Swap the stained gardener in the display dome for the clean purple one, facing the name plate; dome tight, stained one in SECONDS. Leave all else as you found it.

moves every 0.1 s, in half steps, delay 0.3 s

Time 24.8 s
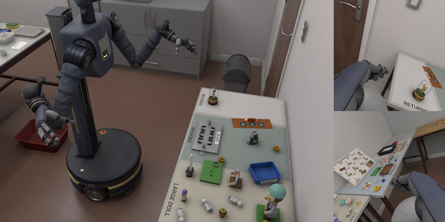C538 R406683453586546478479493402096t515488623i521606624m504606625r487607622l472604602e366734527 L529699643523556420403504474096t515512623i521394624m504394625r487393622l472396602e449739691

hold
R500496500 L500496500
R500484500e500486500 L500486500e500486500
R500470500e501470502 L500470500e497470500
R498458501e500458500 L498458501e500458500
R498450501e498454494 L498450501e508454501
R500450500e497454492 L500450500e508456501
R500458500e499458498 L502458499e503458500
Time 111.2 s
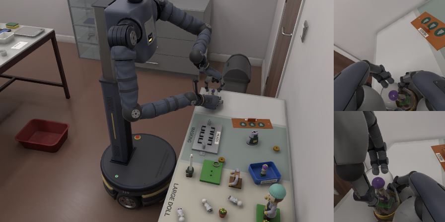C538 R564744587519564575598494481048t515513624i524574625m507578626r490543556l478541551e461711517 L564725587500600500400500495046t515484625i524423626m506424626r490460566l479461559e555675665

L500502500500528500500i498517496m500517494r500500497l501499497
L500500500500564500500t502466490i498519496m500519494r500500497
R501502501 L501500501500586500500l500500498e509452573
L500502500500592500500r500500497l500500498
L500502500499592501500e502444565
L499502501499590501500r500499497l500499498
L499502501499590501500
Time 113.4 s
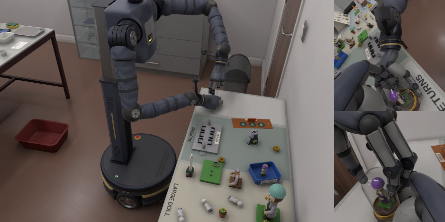C538 R564744587519564575598494481048t515512624i524574625m507577626r490543556l478541551e461711517 L564726587501600500533500594043t516483624i524425625m506425625r490457556l478458551e562645680

L499500501500544500500
L500502500500540500500t499465490m500517495e506506468
L500502500500526500500
Lt496465489
Rt500537491m500483495
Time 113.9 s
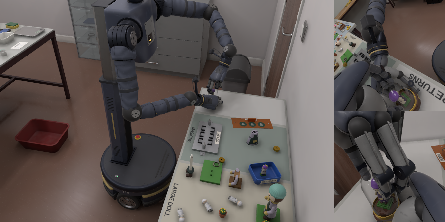C538 R564744587519564575598494480049t516512625i524574625m507577625r490543556l478541551e461711518 L564726587500600500565500576043t519483625i523425625m506426625r490457556l478458551e563650674

hold
L499502501500502500500
L499502501500514500500
L499502501500526500500t495465489
L500502500500520500500
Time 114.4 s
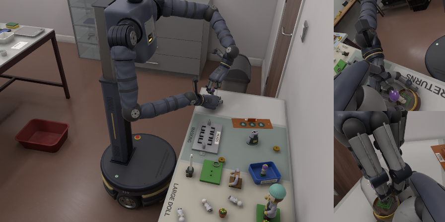C538 R564744587519564574598494480049t516511625i524574625m507577625r490543556l478541551e461711518 L564726587500600500573500568043t519483625i523425625m506426625r490457556l478458551e563650671

hold
hold
L499502501501512499500
L499502501501520499500
L500502500501514501500t494465489i499518496
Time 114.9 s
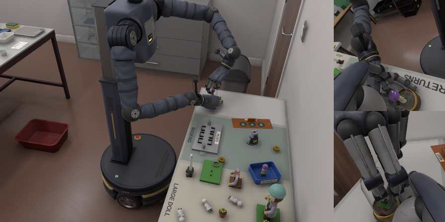C538 R564744587519564575598494480049t516511625i524574625m507576625r490543556l478541551e461711518 L564726587500600499581500559043t518483625i523425625m506426625r490457556l478458551e563651669

hold
Rt498538490 L500500503500504500500
hold
L500502500500502500500t495473493i500514497m500512496
L500502500500488500500t497491499i500505500m500504499
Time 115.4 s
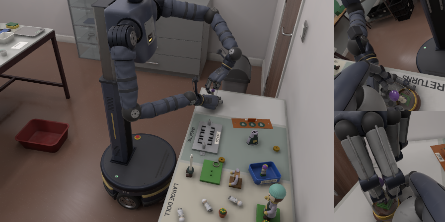C538 R564744587520564574598494479049t517511625i524574625m507576625r490543556l478541551e460711518 L564726587500600500585500552042t519483625i523424625m506426625r490457556l478458551e564652666

L500502500500474500500t500501500i500499500m500499500
L500502503500474500500t500502500i500498500m500498500e497494524
L500500503500480500500t500503500i500497500m500497500
L501500501500486500500t501503500i500496500m500496500
L501496499500492500500t499510500i500489500m501488500r500502504l500501504
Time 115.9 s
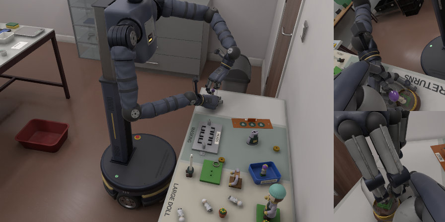C538 R564744587519564575598494480048t515512624i524574625m507577625r490543556l478541551e460711518 L564726587500600500578500563046t518485625i523423626m505425626r490457556l478458551e563652669

L501476499t498512500i500486500m501486500r500501504l500501503
L501454499t497509500i500490500r500502507l501502505
L501444499r500501504l500500503e504464510
L500448500i501500500r500500503l500499503
L500468500r500500502l500500502
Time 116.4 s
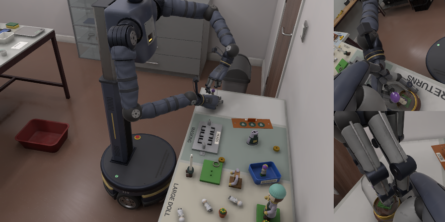C538 R565744587518564575598495480048t514512624i524574625m507577626r490543556l478541551e461711517 L564722587500600500572500569071t517496625i523410626m506411626r490458559l478459554e563650672

Lr500500502
Lr500500502
L501500499r500500502l501500501
Rt502537491
Lr500501501
Rt501519498i498491499m500490498 L500496508497500494500l500501501
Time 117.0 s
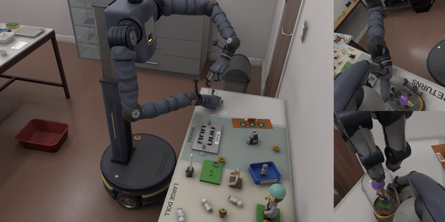C538 R565744587518564575598495481048t514512624i524574625m507577626r490543556l478541551e461711517 L564713587500600500572500569075t515499625i524408626m506408626r490459565l478460558e564644674

Rt499500500i500499500m500499500 L497486524492500488500
Rt500499500i500501500m500501500 L494476541487500485500
Rt500498500i500503500m500503500 L493468552483500481500
Rt500498500i500504500m500504500 L493464558480500478500
Rt500495500i499508500m500508500r500499502l500499502 L493464561479500476500e453478597
R496492487t500489499i499517500m499517499r500497503l500499504 L491468556480500478500
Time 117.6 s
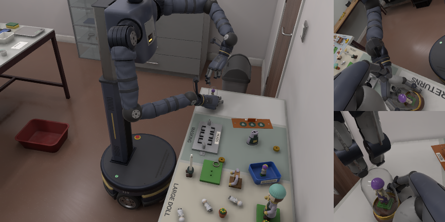C538 R565744587518564575598495481052t514510625i525575625m507578626r490543556l478541551e461711517 L564710592507600494572499569075t515499625i524408626m506408626r490460566l478461559e561642682

R490476468m498520499r500498506l500499503 L493472549483500481500
R480458451t501494500m499509499r500499504l501499505 L494476541487500485500
R466444442t501499500m499500500 L495480534491500487500
R458438438m500496500r500500502l501499504 L496484528492500488500
R456440440t500501500r500500502l500500502 L496484525491500490500
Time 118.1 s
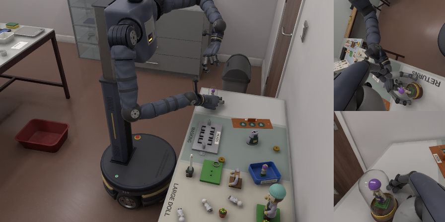C538 R563740582518564575598495481082t514499624i524593625m506598625r490540560l478540555e459708511 L563700608530592474571497570075t515499625i524408626m506408626r490460566l478461559e546638710

R462446448r500500502e468456437 L496490520493500493500
R468454459r500500502l500500501e476458446 L498496510497500497500
R475464466r500500502 L501500501
R480472469r500500502
R485480481
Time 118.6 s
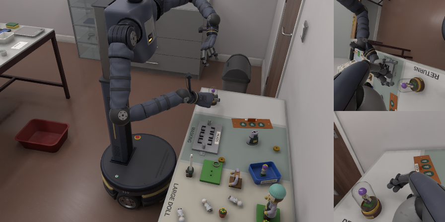C538 R552724567518564574598495480081t515499624i524594625m506595625r490540564l478539559e448697494 L562696614538587468571495571075t515499625i524408626m506408626r490460566l478461559e538637718

R493490493
hold
hold
hold
hold
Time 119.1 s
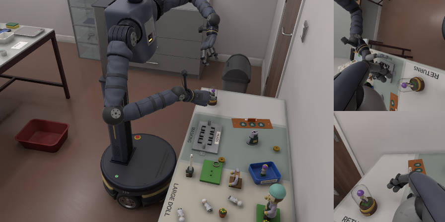C538 R548719561518564575598495481080t515499624i524594625m506595625r490540566l479539560e445692490 L562696614538587468571495570075t515499625i524408626m506408626r490460566l478461559e538637718

hold
hold
hold
hold
hold
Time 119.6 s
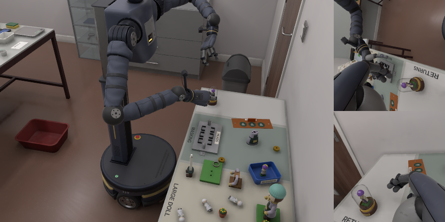C538 R548719561518564575598495481080t515499624i524594625m506595625r490540566l479539560e446692489 L562696614538587468571495570075t515499625i524408626m506408626r490460566l478461559e538637718

hold
hold
hold
hold
hold
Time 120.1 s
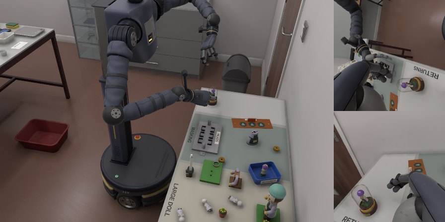C538 R548719561518564575598495481080t515499624i524594625m506595625r490540566l479539560e446692489 L562696614538587468571495570075t515499625i524408626m506408626r490460566l478461559e538637718

done
